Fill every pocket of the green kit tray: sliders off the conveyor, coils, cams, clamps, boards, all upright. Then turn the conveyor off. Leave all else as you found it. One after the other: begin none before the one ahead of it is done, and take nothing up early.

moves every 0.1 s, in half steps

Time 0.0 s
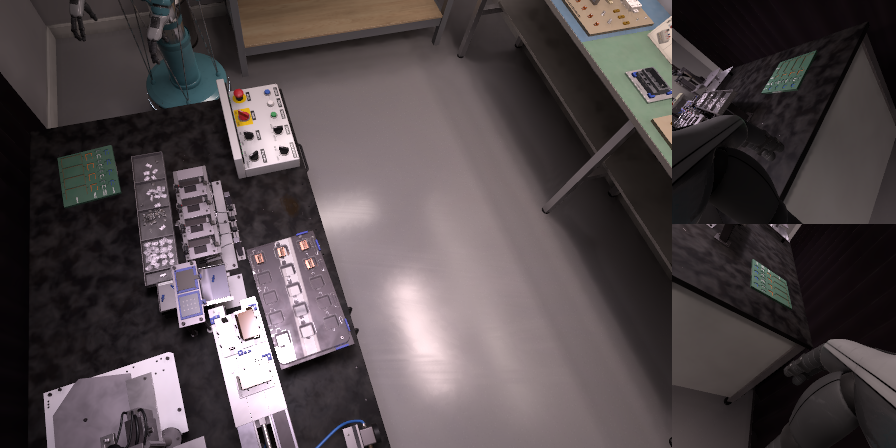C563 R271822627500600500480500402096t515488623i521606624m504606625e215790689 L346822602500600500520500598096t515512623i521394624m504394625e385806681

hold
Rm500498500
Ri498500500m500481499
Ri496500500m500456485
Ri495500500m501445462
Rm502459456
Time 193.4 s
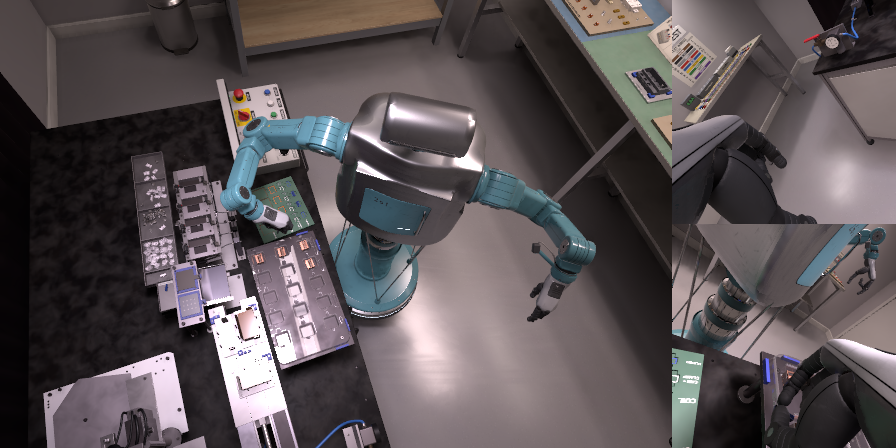C563 R473824410504600498598495479000t518537606i519554608m506545564e456792480 L660803344500600500531500595039t515490624i515416625m506456574e680797423

R546538575501464499500
R544540574501462499500e520482547
R542544573501462499500e511470544
R539546573501462499500e514474541
R536550573500464500500
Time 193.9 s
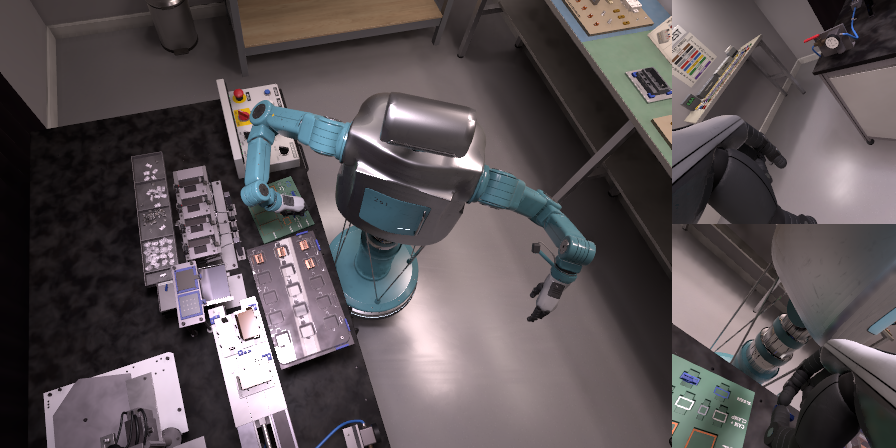C563 R484836430505600500599495513000t518537606i519553608m506545564e461787493 L660802344500600500531500595039t515490624i515416625m506456574e680797423

R535554569500464500500
R528558559501466499500
R521558546503470500500
R513552529501478501500
R507540513500486500500
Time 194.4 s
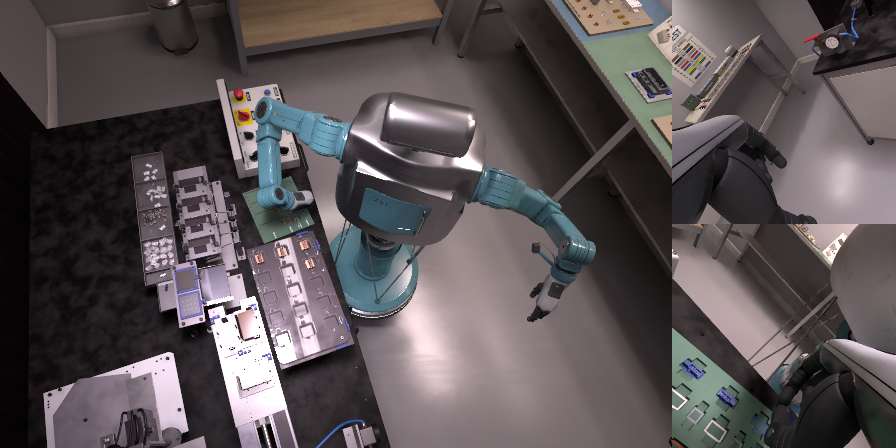C563 R491851445505600502591495541000t518536606i519554608m506545564e464785497 L660803344500600500531500595039t515490624i515416625m506456574e680797423

R501522504500492500500
R500508500
hold
hold
R500504500506502503500
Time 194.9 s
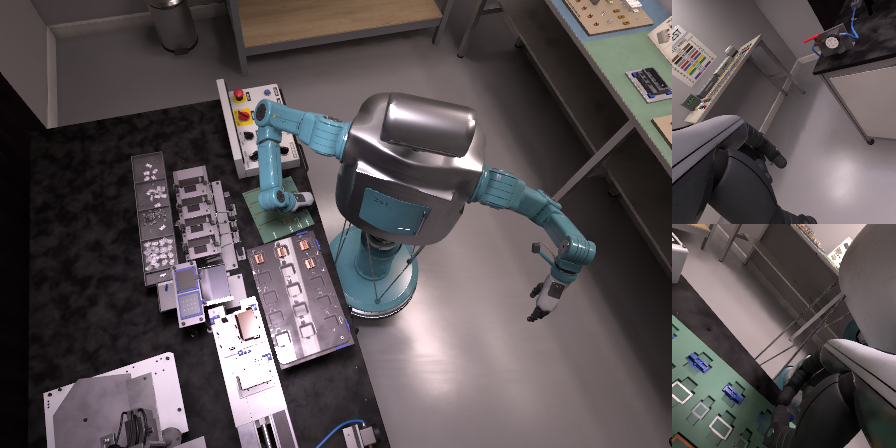C563 R491854445505600502590495544000t518536606i519554608m506545564e464786496 L660802344500600500531500595039t515490624i515416625m506456574e680797423

R500508500511502506500
R499510499515500508500
R500512497517500509500
R499514499515500508500
R501514499511500506500
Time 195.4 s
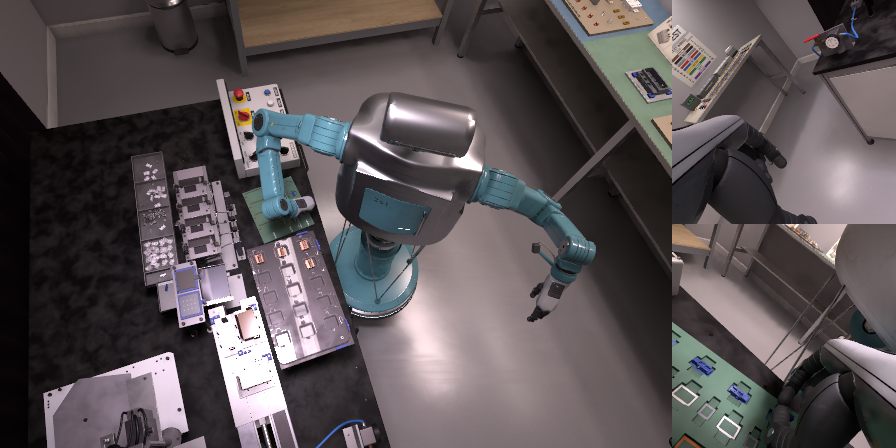C563 R491857445498599515590495543000t518536606i519554608m506545564e462791490 L660803344500600500531500595039t515490624i515416625m506456574e680797423

R500514500
R500514500
R500510500
R501508499
hold
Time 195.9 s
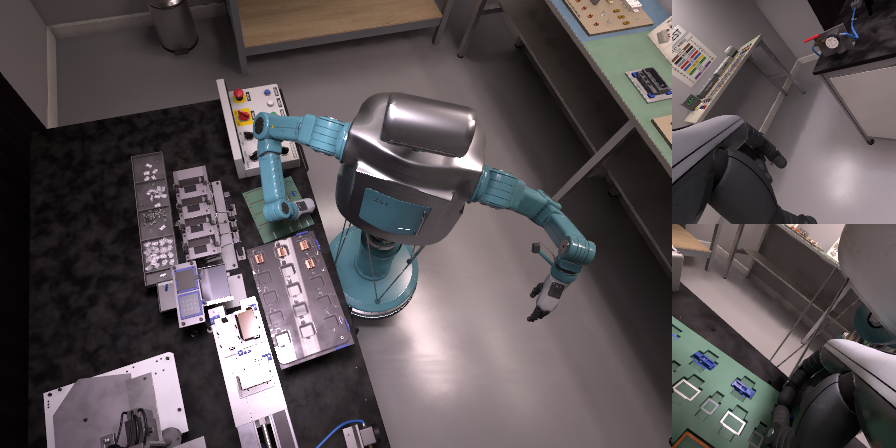C563 R491860445497598518590495543000t518536606i519554608m506545564e463793489 L660802344500600500531500595039t515490624i515416625m506456574e680797423

R500502497
R502500496
hold
hold
R500500497501500499500t501504498i501496497m500500499
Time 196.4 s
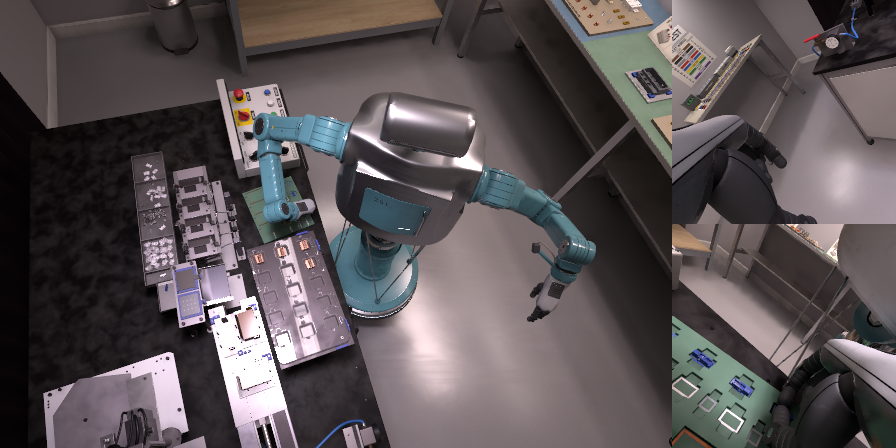C563 R491860445497598518590495543000t518536606i519554608m506545564e463793488 L660802344500600500531500595039t515490624i515416625m506456574e680797423

R500498497t500501499i500499499
R501496499t500499500i500501500m500500501
R500492500t500498500i500502500m500500501
R500482500t500498500i500503500
R500472500t499497500i499505500m500499504e486482502
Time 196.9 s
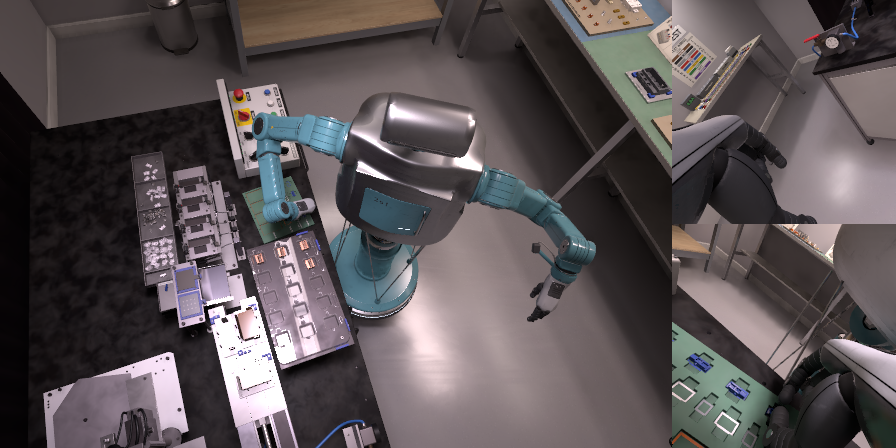C563 R491857444497598518590495543001t518535606i519556608m506545564e462793488 L660802344500600500531500595039t515490624i515416625m506456574e680797423

R497460497499508499500t499495501i498507500m500500506
R493446493499516499500t500497500m500500506
R485434475497526500500m500500506
R474426458494532500500m500499504e472462502
R465430442494536500500e468466492
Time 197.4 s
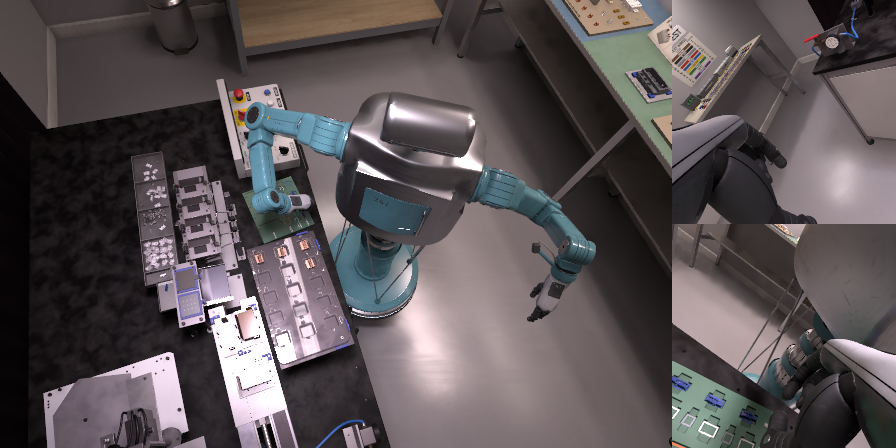C563 R488843439500599515596496526007t518531606i518563608m506544573e457785490 L660803344500600500531500595039t515490624i515416625m506456574e680797423

R460436434496538498500m500500501
R454444428494538500500m500500501
R449450425494538500500
R446454422494538500500
R444458423496538501500
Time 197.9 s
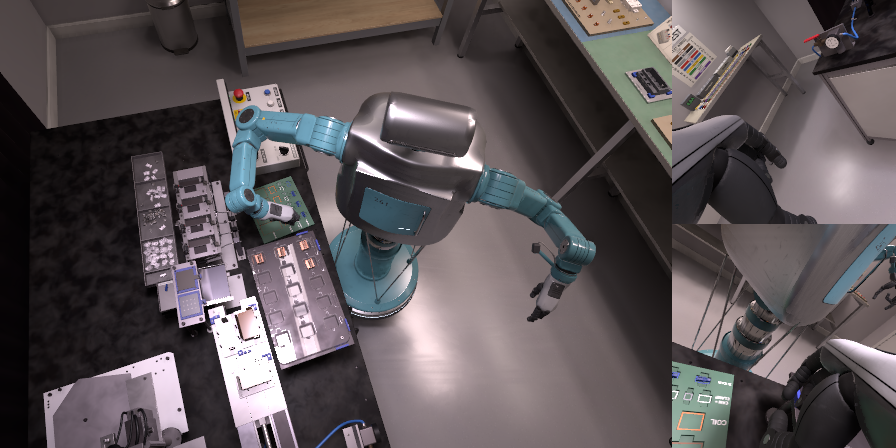C563 R476828420505599510600496492007t518531606i518563608m506543574e451783483 L660803344500600500531500595039t515490624i515416625m506456574e680797423

R443462425494538503500
R440466425494538503500
R436468426494538503500
R433470429496538504500e481496465
R430472431496538504500
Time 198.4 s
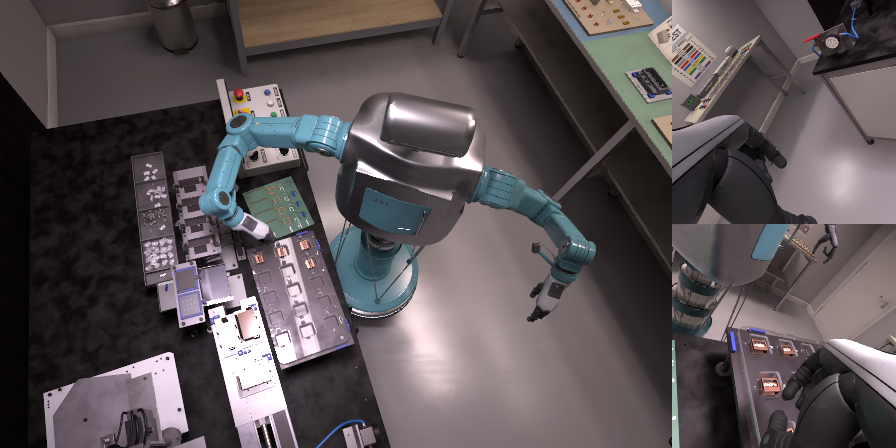C563 R458818398505600504589497455007t518531606i518563608m506543574e445780473 L660803344500600500531500595039t515490624i515416625m506456574e680797423

R427474434496538504500
R424476437494538505500
R423478438494538505500
R420480441496538504500
R415482445497538506500
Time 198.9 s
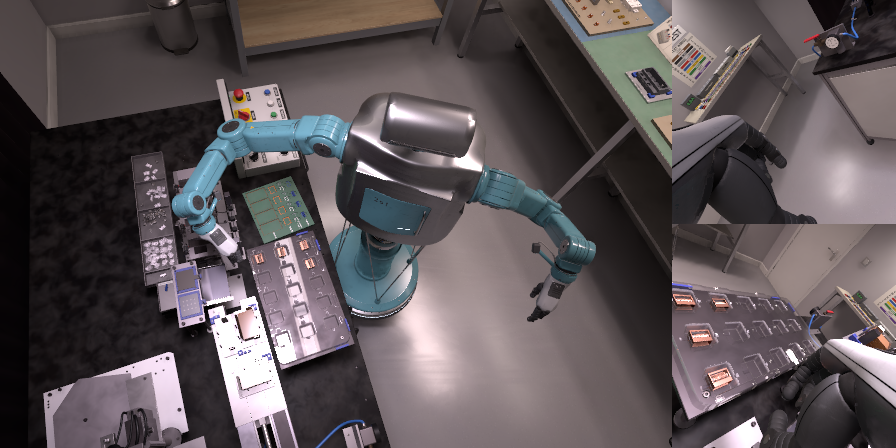C563 R439812383503600499571497429007t518531606i518563608m506543574e440776464 L660802344500600500531500595039t515490624i515416625m506456574e680797423

R414486449497538506500
R412488451496538507500
R410490453498538507500
R408490455498538507500
R406494459498538507500
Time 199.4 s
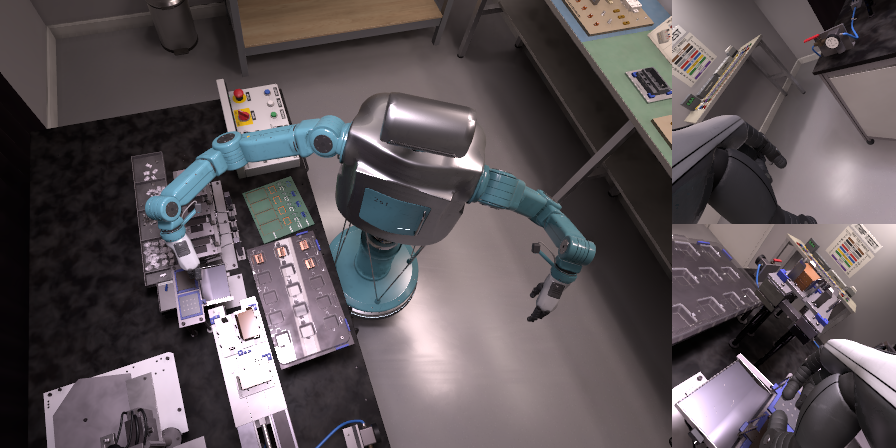C563 R415808369498600497542498409007t518531606i518563608m506543574e438774451 L660802344500600500531500595039t515490624i515416625m506456574e680797423

R406498462500538508500
R405500466500538508500
R405504466500538508500
R409512470500534508500
R422520475501530507500
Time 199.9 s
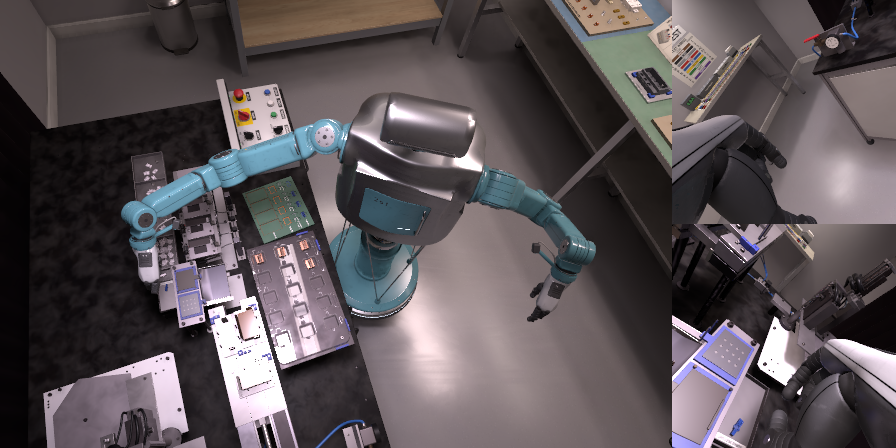C563 R388809360492600499506499400007t518531606i518563608m506543574e438771434 L660802344500600500531500595039t515490624i515416625m506456574e680797423

R448528483500524506500
R472532491501516504500
R489524497
hold
R500502500500500503500
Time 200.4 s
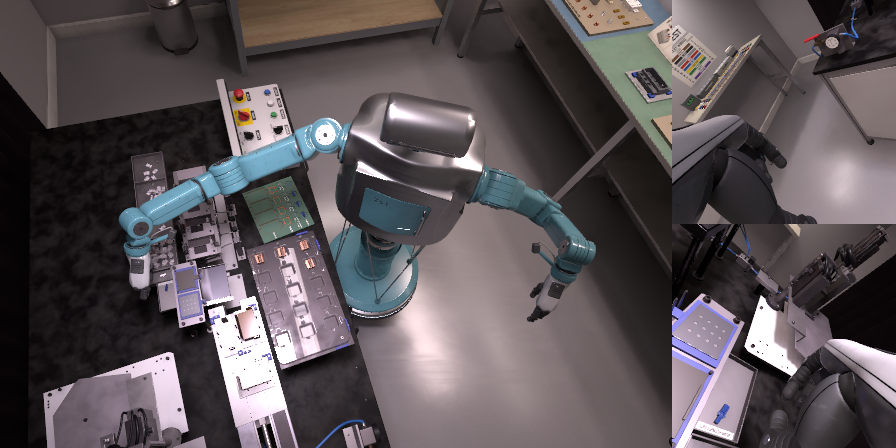C563 R382814358490600500497500400007t518531606i518563608m506543574e439770427 L660803344500600500531500595039t515490624i515416625m506456574e680797423

hold
hold
R506508500503504497500t500497500i500503500
R513518502504508496500
R520528506506514492500
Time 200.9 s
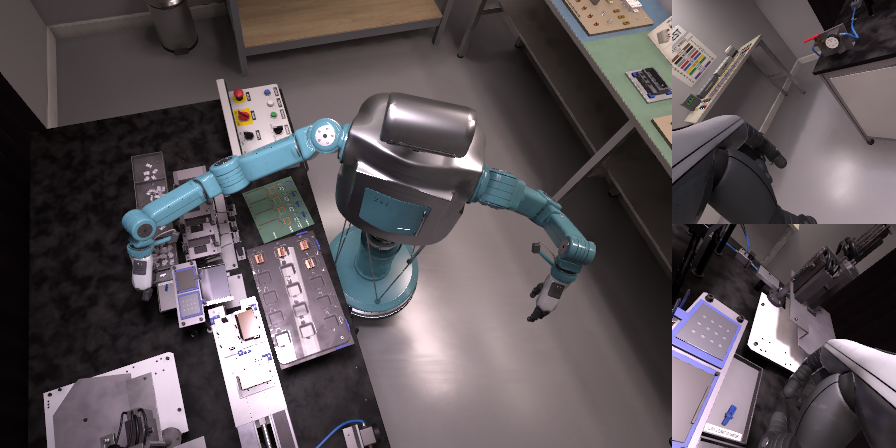C563 R384816359492600503492502400010t518529606i518565608m506543574e440772428 L660803344500600500531500595039t515490624i515416625m506456574e680797423

R522534509509520489500
R525538509510522488500
R524538508507520488500
R517534506505514490500
R508530503
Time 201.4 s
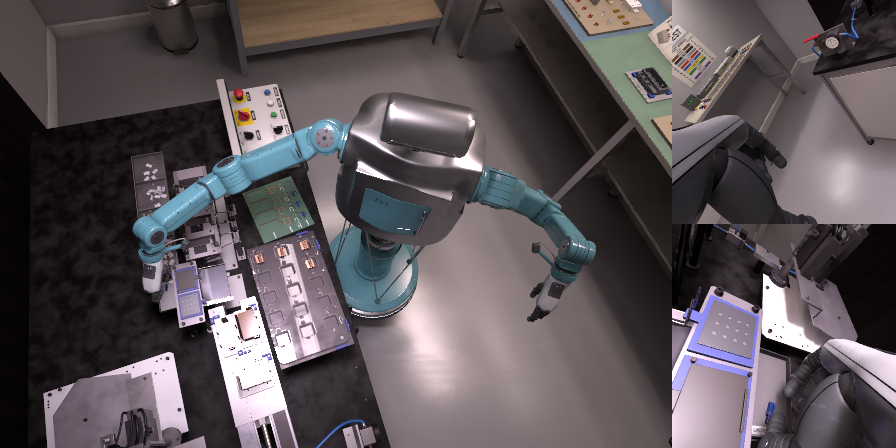C563 R390826361502599510477510403011t518528606i518566608m506543574e440777432 L660802344500600500531500595039t515490624i515416625m506456574e680797423

R504524502501502499500
R500516500
R500512500
R500508500
hold
Rt499502501i500497500
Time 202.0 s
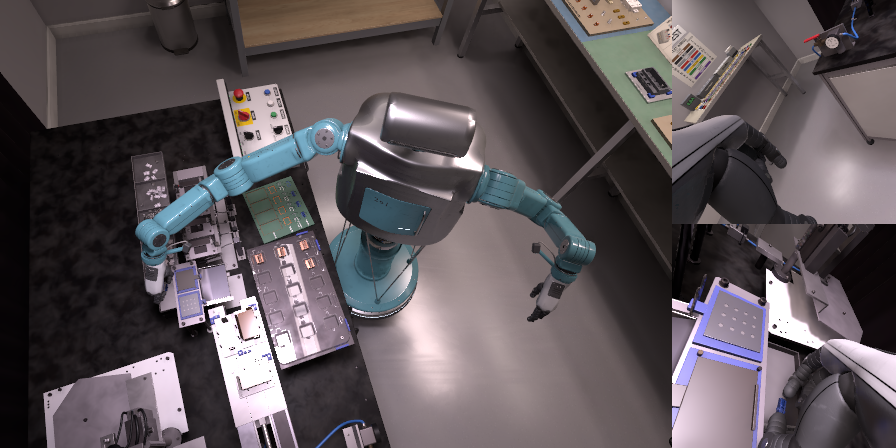C563 R390829361503599510476510403011t518529606i518566608m506543574e441778431 L660803344500600500531500595039t515490624i515416625m506456574e680797423

Rt499504501i500495500
hold
Rt500503500i501495500
Rt500502500i500500499
Rt500502500
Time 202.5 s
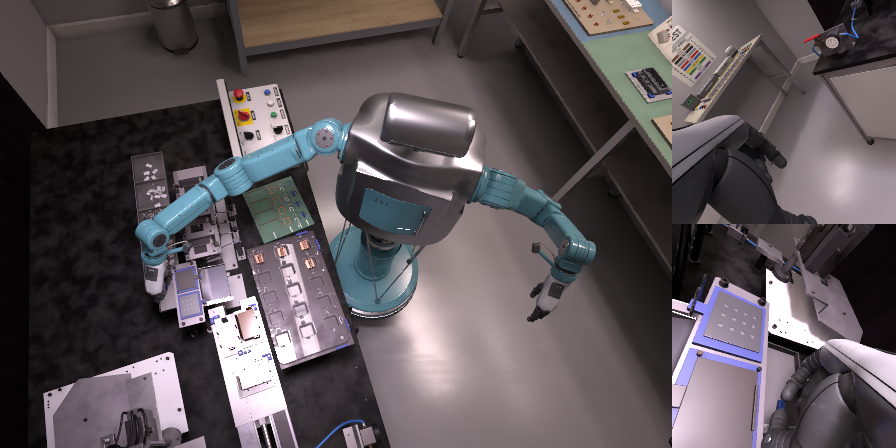C563 R390829361503599510476511403004t517533606i518561608m506543574e441778431 L660803344500600500531500595039t515490624i515416625m506456574e680797423

Rt500502500
Rt500502501
Rt500502501
Rt500498501i500499500
Rt501500499i501497499m500500499
Rt501502498i501495498m500500497
Rt501504498i501495498
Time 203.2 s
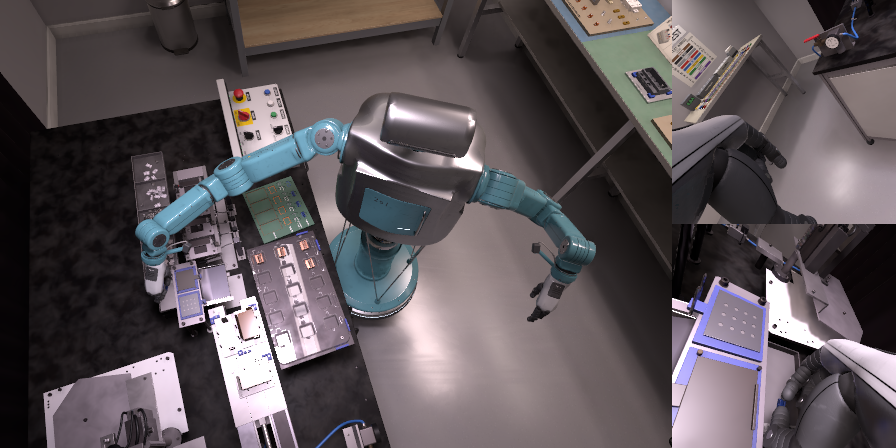C563 R390829361503599510476511403000t518536605i519559606m506543572e441778431 L660803344500600500531500595039t515490624i515416625m506456574e680797423

Rm500500497
Ri500497499m500500497
Rt500500501i500499501m500500497
Rt500498501i500501501m500500497
Rt500499501i500500501m500500497
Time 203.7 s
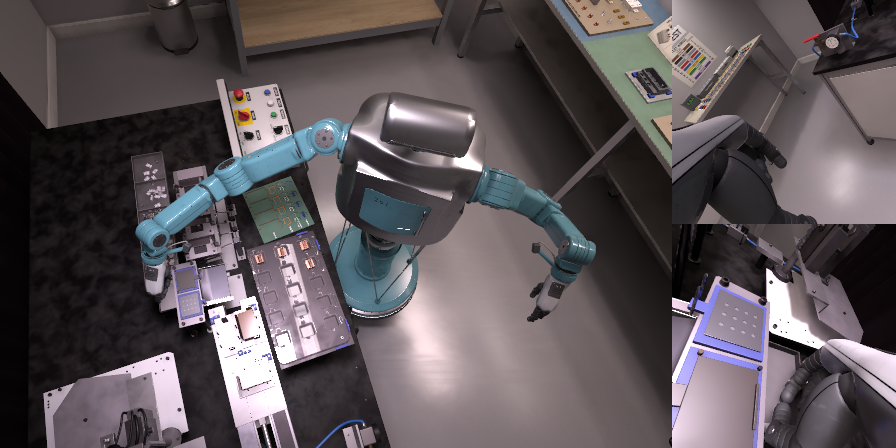C563 R390829361503599510476511403000t518538604i519557606m507543567e441778431 L660802344500600500531500595039t515490624i515416625m506456574e680797423

Rt500501501i500499500m500501498
Rt500502500m500501498
Rt500503499i500497499m500501498
Rt500503499m500501498
R500500500t500501500
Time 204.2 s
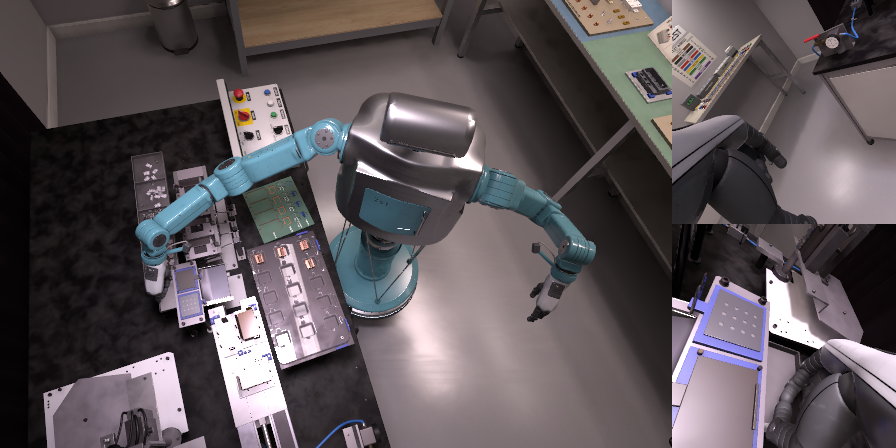C563 R390829361503599510476511403000t518541604i519554606m507545564e441778431 L660802344500600500531500595039t515490624i515416625m506456574e680797423

Rt500498501i500501500
Rt499492503i499507501m500501503
Rt499488502i498512502m500499505
Rt499487502i498511502m500499509
Rt499489502m500499508
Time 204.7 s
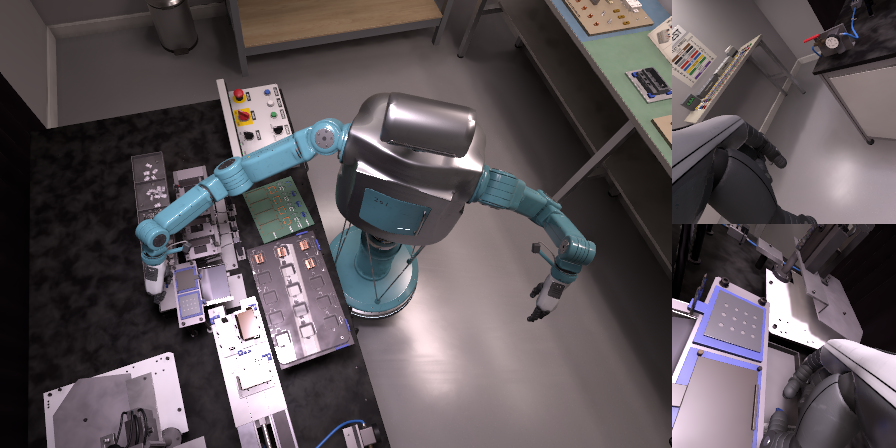C563 R390829361503599510476510403010t517529606i517566608m507544571e441778431 L660803344500600500531500595039t515490624i515416625m506456574e680797423

Rt500492501
Rt500494501i500502500
hold
R499500501
R499494501t500500501i499500500
R499484501t499501500i500498499
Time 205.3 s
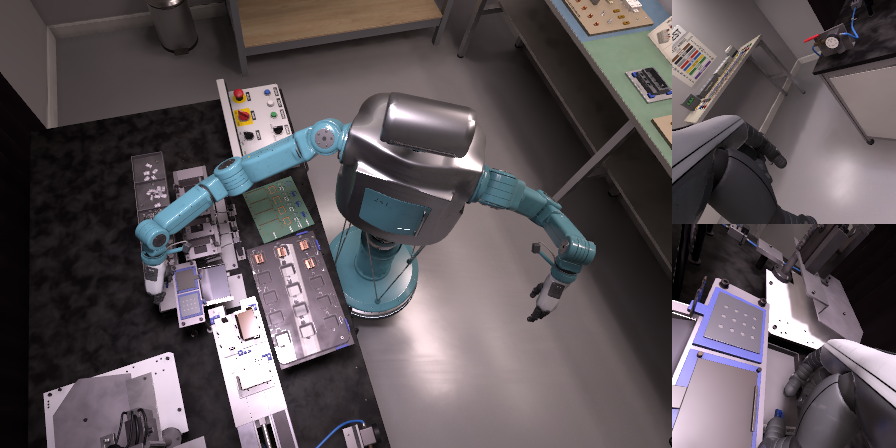C563 R390829361503599510477511403016t518525606i517567608m507544574e441778431 L660803344500600500531500595039t515490624i515416625m506456574e680797423

R499472501t500506498i501493497m500500497
R500468500t500511496i502488495
R497468497499498501500t500499500i500501501m500499500
R490470495497490506500t500497502m500500502
R480472494494482508500t500496502
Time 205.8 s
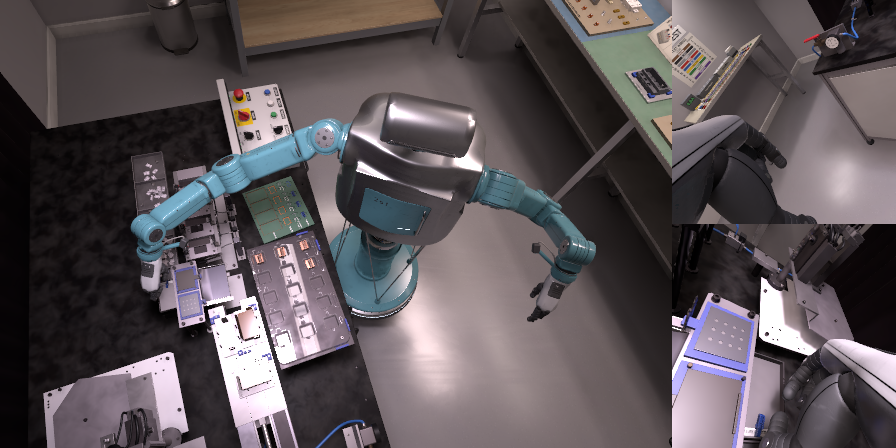C563 R389821361500600509479509403010t517528605i518563607m507543573e440775432 L660802344500600500531500595039t515490624i515416625m506456574e680797423

R475474491491480511500
R475474491490480512500
R479476492493482510500
R483482494494486508500
R490490495497492506500
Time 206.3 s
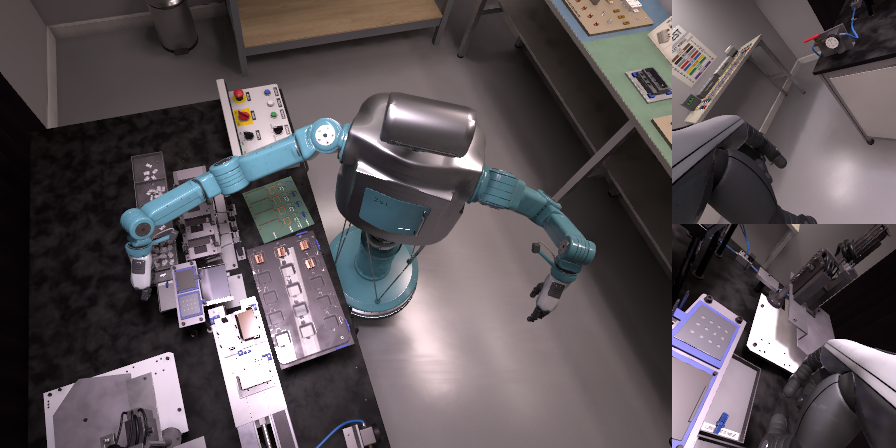C563 R383814358490600501495501400012t517528606i518566608m507544574e439771427 L660802344500600500531500595039t515490624i515416625m506456574e680797423

hold
hold
R509506492497496497500t500499500i500502500
R519512485496492496500t499493500i499507500
R516508488t498488502i498512500
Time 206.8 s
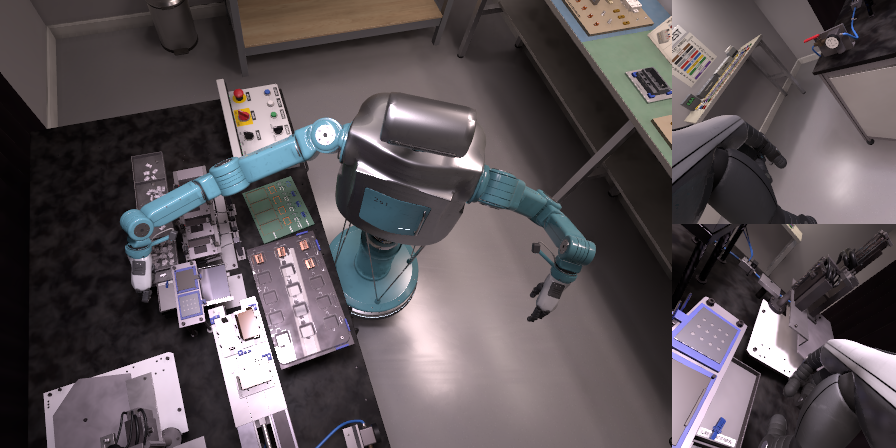C563 R383815357491600499499499400013t517527606i518567608m507544574e440771426 L660802344500600500531500595039t515490624i515416625m506456574e680797423

R506502495t497486508i498516508
Rt498485514i498517517
Rt499483515i499516515
Rt501487510i500509508
Rt502494504
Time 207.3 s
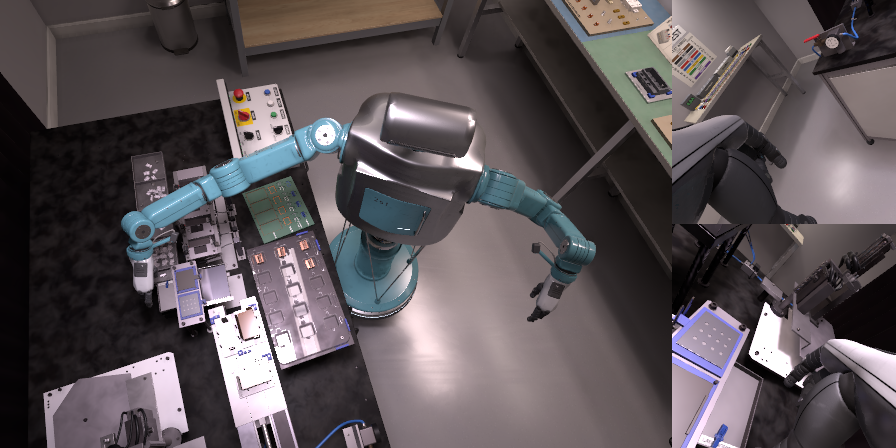C563 R385815356491600498500498400052t515501623i515593625m507544574e440771426 L660802344500600500531500595039t515490624i515416625m506456574e680797423

Rt501498501i500501501
hold
Rt499499500
hold
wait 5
R503502497497498500500
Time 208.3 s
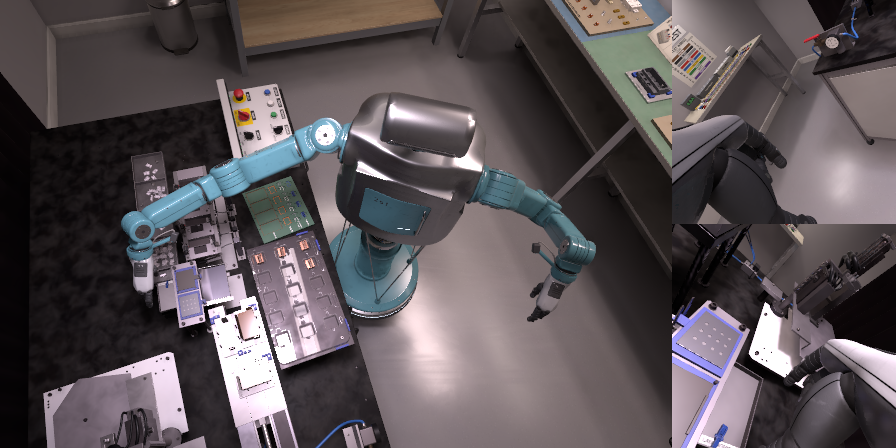C563 R385815356491600498500498400055t515500625i515595626m507544574e440771426 L660802344500600500531500595039t515490624i515416625m506456574e680797423

R519512485494492497500
R533520474492488494500
R529526475495488494500
R516526485497492497500
R507522493
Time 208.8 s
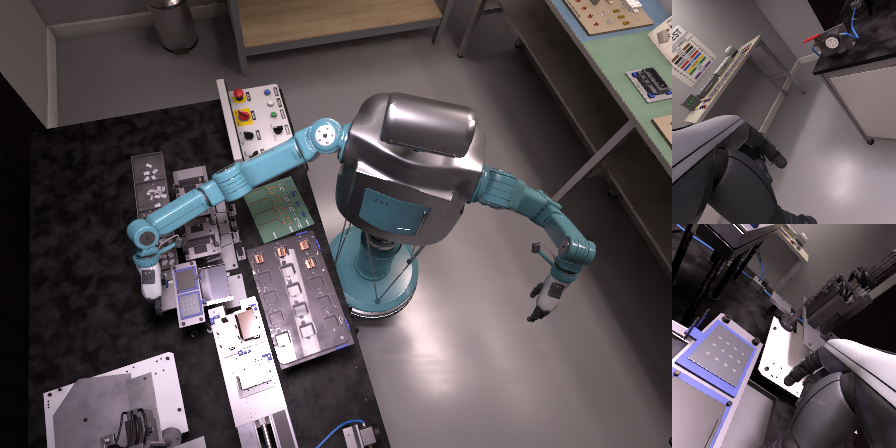C563 R390820351495600493508494401055t515500625i515595626m507544574e442774423 L660803344500600500531500595039t515490624i515416625m506456574e680797423

R501516499499500499500
R500512500
R500508500
hold
hold
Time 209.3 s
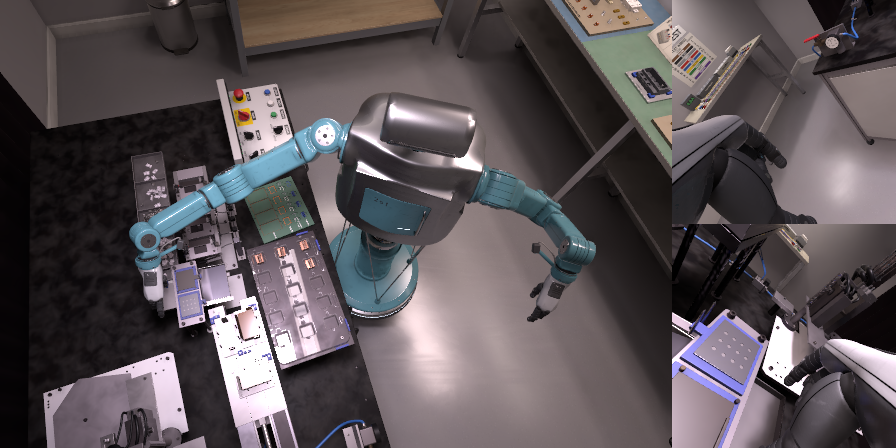C563 R391823351496600493508493401055t515500625i515595626m507544574e442775422 L660802344500600500531500595039t515490624i515416625m506456574e680797423

hold
R500502500
hold
R500504500
hold
R500506500
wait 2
R499504499
R499504496
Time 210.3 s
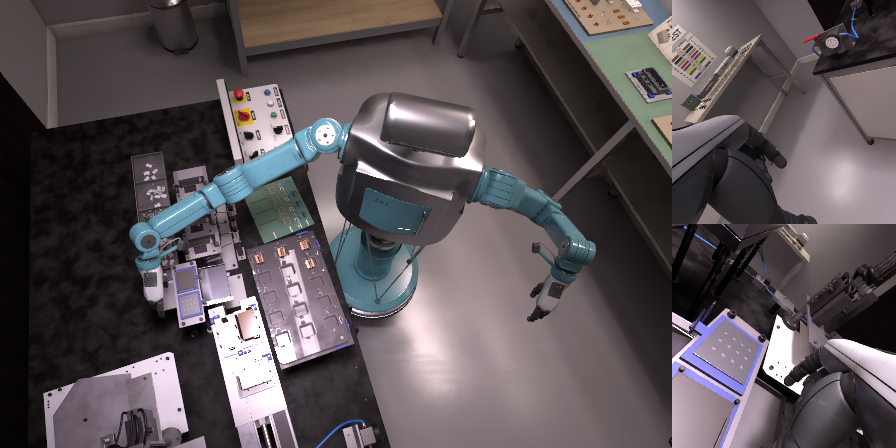C563 R391823350496600493508494401056t515499624i515595626m507544574e443774422 L660803344500600500531500595039t515490624i515416625m506456574e680797423

R500504494
R502504493
R500504492t500502500
R502504490
R502504490t500503500
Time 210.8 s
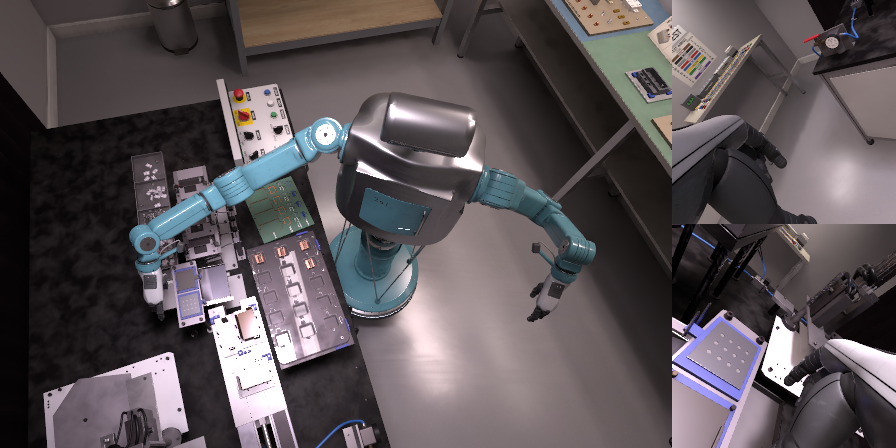C563 R391823349496600493508494401057t515498624i515595626m507544574e443773420 L660803344500600500531500595039t515490624i515416625m506456574e680797423

R500504492t501503500
R500504492
R499504490t501504501
R500504492
R502504490
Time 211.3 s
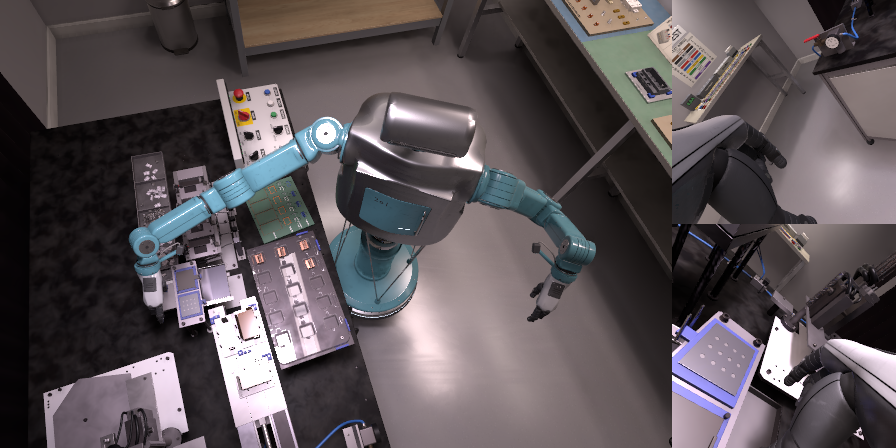C563 R391823347496600493508494401055t515499624i515595626m507544574e444771416 L660803344500600500531500595039t515490624i515416625m506456574e680797423

R500504492
R500504494
R502504496
R500504497
R500504497
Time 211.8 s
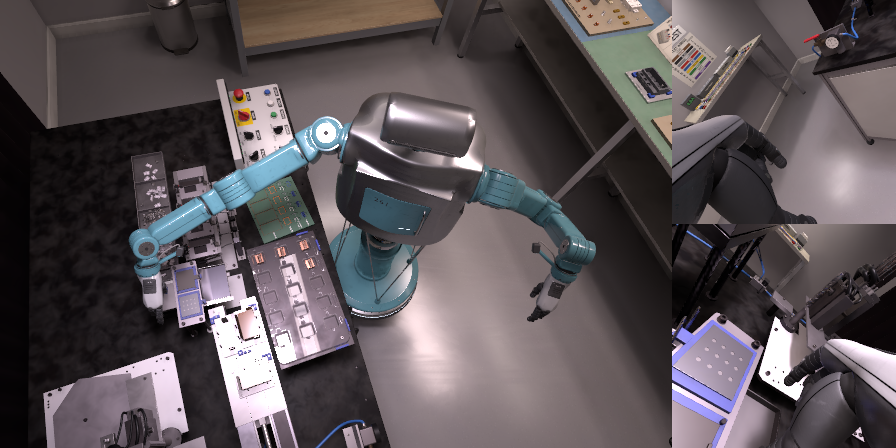C563 R391823346496600493508494401055t515499624i515595626m507544574e444770415 L660802344500600500531500595039t515490624i515416625m506456574e680797423

hold
hold
hold
hold
R500498500
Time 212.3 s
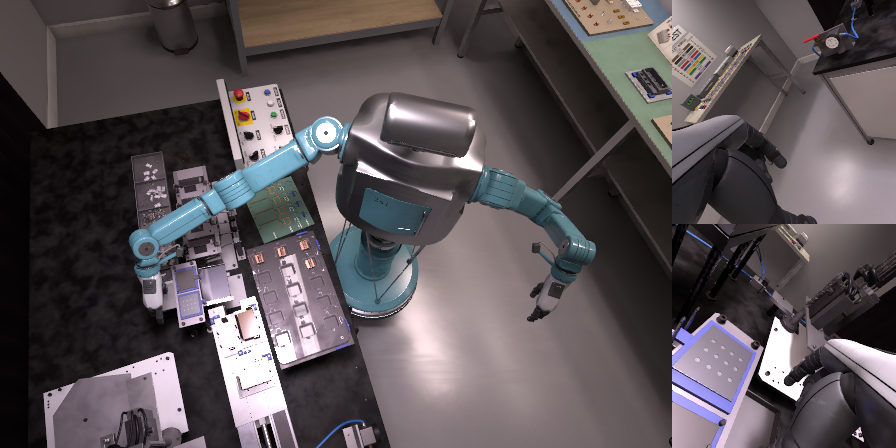C563 R391823345496600493508494401055t515500625i515595626m507544574e444769414 L660803344500600500531500595039t515490624i515416625m506456574e680797423

R500494500t500504500i500499500
R500484500t500505498i500494497
R500476500t500508492i500490491
R497474506500502500500t500512483i500489486
R494478508501502501500i501489485
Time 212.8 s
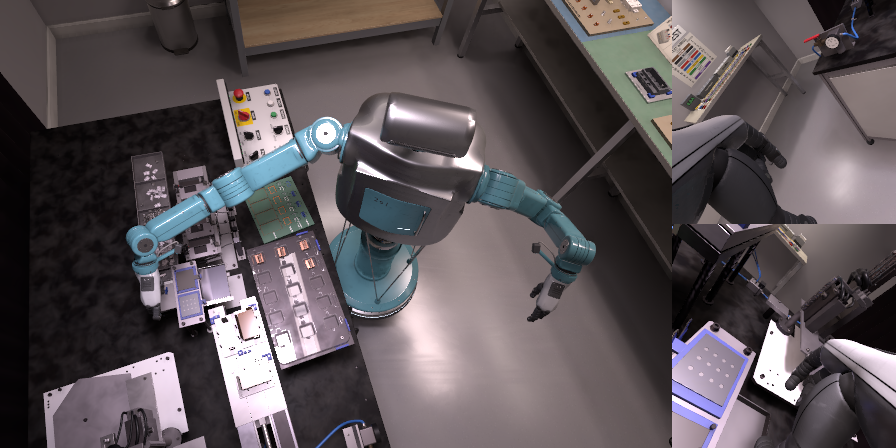C563 R391818346495600493508494400034t516514613i515581614m507544574e443770417 L660802344500600500531500595039t515490624i515416625m506456574e680797423

R491482514503504503500t501509489i502490490
R487486518503506503500t501510496i502490496
R484492521503506503500t501510498i501490499
R484494521503506503500t501510500i500495500
R485496522503506503500t501506500i501495500
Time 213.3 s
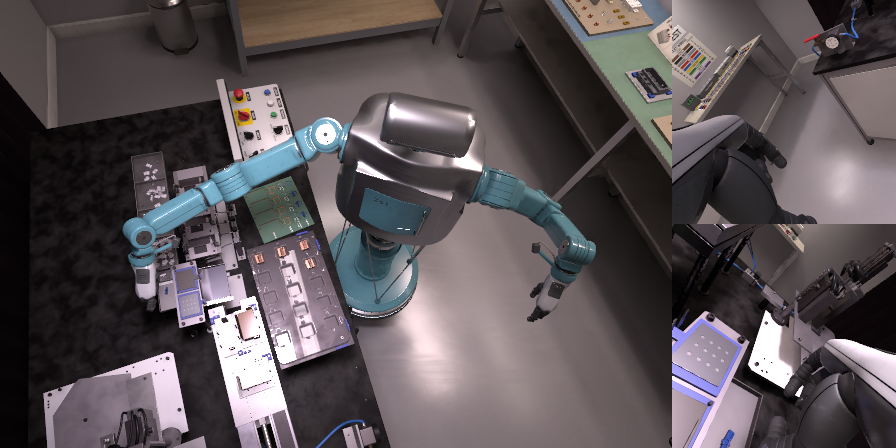C563 R387816351492600496503496400014t517527606i517568608m507544574e441771422 L660802344500600500531500595039t515490624i515416625m506456574e680797423

R485496522503504503500t499496500i500498499
R485496522503504503500t500502498i502491497m500500498
R485496519503506503500t500499500i500499500m499500500
R484496521503506503500t501502500
R485496519503506503500t501502499i500499500m500500501
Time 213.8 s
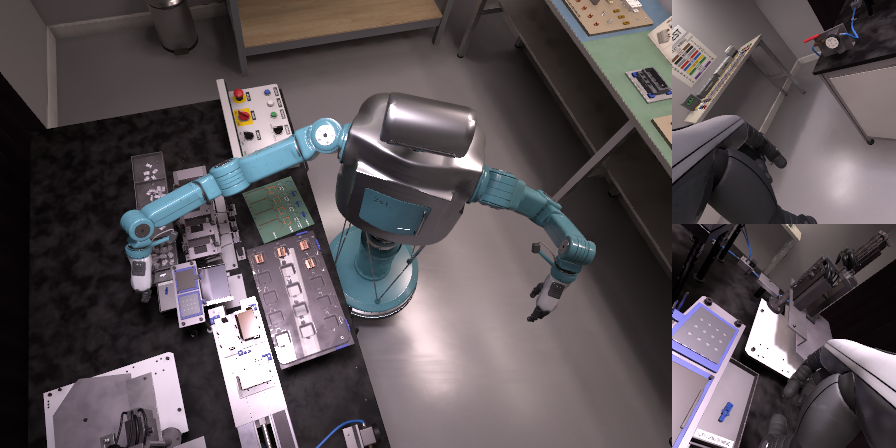C563 R383814357489599499498499400011t517528606i518564607m506544574e440771426 L660802344500600500531500595039t515490624i515416625m506456574e680797423

R493498512t501508497i502491497m500500497
R497500506t500501500i500499500m500500501
Ri499504502
Rm500500502
R501502499t500497501i499505501
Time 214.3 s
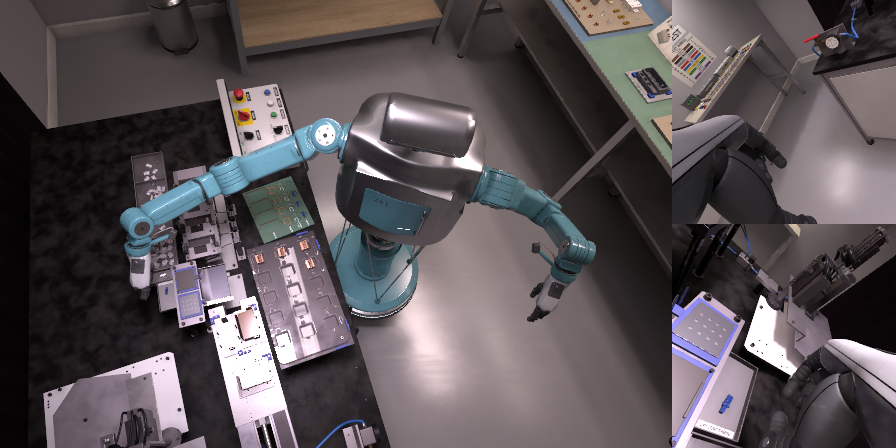C563 R382814358489599500497499400009t518530606i518564608m506544574e440771427 L660802344500600500531500595039t515490624i515416625m506456574e680797423

R510514499503496500500t500498501
R520528501504492502500
R531542501506488503500
R535548503508486503500
R528546501506488503500
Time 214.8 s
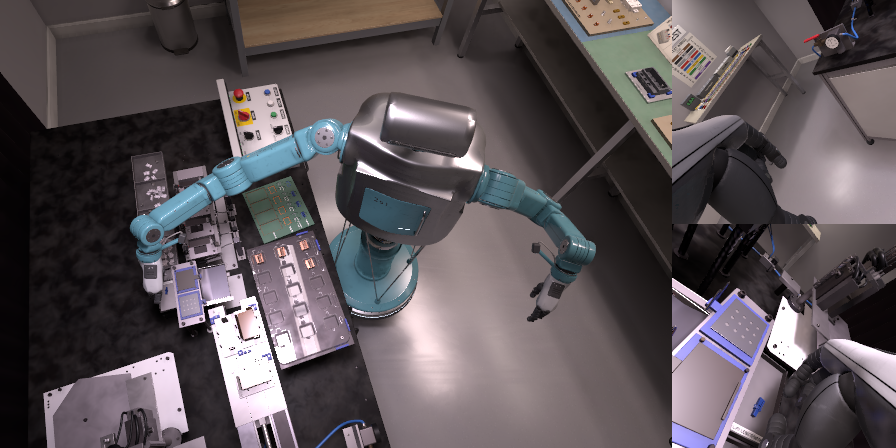C563 R388823359487599504506505400012t518528607i517566608m506544574e441776430 L660802344500600500531500595039t515490624i515416625m506456574e680797423

R516538499
R506526500503498500500
R503516500
R501512499500500500500
R500508500
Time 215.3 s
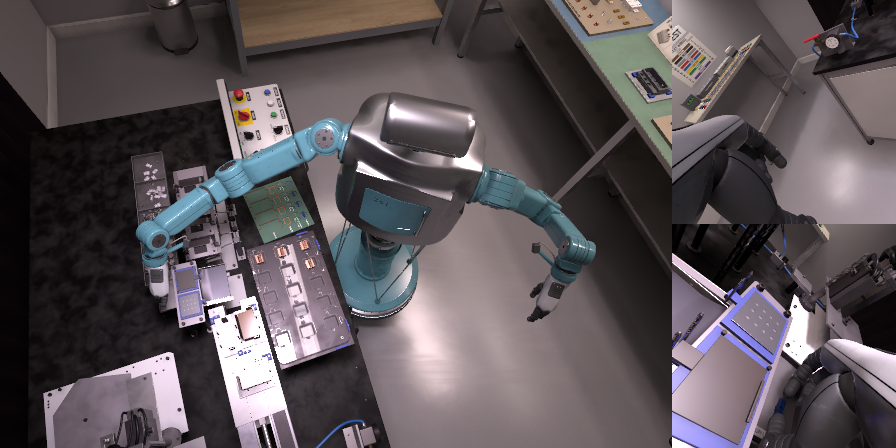C563 R390829358486599505507506400012t518528607i517566608m506544574e442779430 L660803344500600500531500595039t515490624i515416625m506456574e680797423

R499504501
Rt500503500i500497500
Rt500505500i500495500
Ri501495500
Ri501495500
Rt500499499i500498498
